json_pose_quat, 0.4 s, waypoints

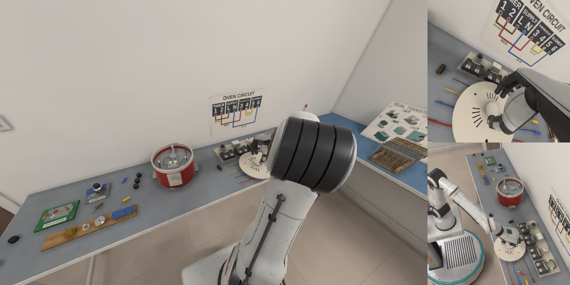R 493 -359 97, -1 2 -100, 99 -17 -1, 63, tips 21 24 176, 34 108 178, 9 108 178, -14 57 93, -30 55 85. Camera 21 122 682, 73 -30 -61, -38 -92 0
{"arm": {"position": [0.493, -0.359, 0.097], "rotation": [0.009, -0.765, -0.644, -0.002], "gripper": 0.063, "thumb": [0.021, 0.024, 0.176], "index": [0.034, 0.108, 0.178], "middle": [0.009, 0.108, 0.178], "ring": [-0.014, 0.057, 0.093], "little": [-0.030, 0.055, 0.085]}}

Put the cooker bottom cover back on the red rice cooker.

{"arm": {"position": [0.490, -0.373, 0.084], "rotation": [0.005, -0.767, -0.642, 0.000], "little": [-0.030, 0.055, 0.084]}}
